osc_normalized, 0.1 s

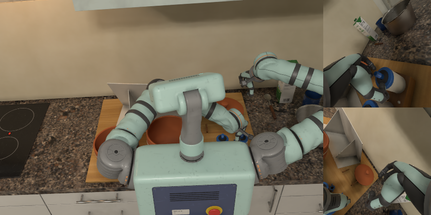R 409 -234 339, 0 0 -100, 97 24 0, 26, tips 13 13 91, 13 66 92, 5 37 62. L 362 -228 136, 3 -1 -100, -86 52 -3, 25, tips 14 -13 90, 13 -65 91, 5 -36 62. Base. Camera -557 34 1127, 75 5 -66, 0 -100 -7

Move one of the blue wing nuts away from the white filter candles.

[0.000, 0.000, 0.000, 0.000, 0.000, 0.000, 0.37, 0.000, 0.000, 0.000, 0.000, 0.000, 0.000, 0.000, 0.000, 0.000, -0.005, 0.003, 0.068, 0.000, 0.000, 0.000, 0.37, 0.000, 0.000, 0.000, 0.000, 0.000, 0.000, 0.000, 0.000, 0.000, 0.000, 0.000, 0.000]
